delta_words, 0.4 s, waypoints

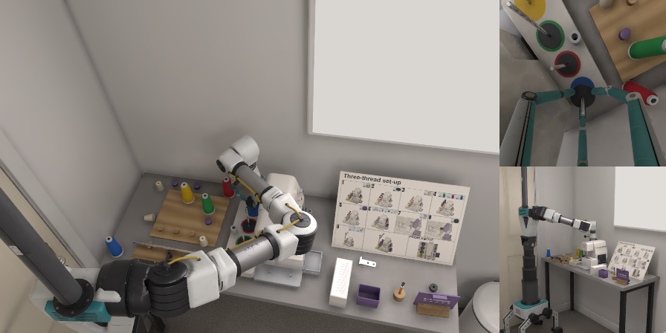R -117 1411 1003, 0 100 1, -28 -1 96, 39, tips 0 -25 198, 23 13 199, -23 13 199. Base. Camera 2281, -7 77 64, 100 9 0

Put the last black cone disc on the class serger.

R left 1 down 50 tipaway 0 close 15t500511497i485491495m515491495 B500500500
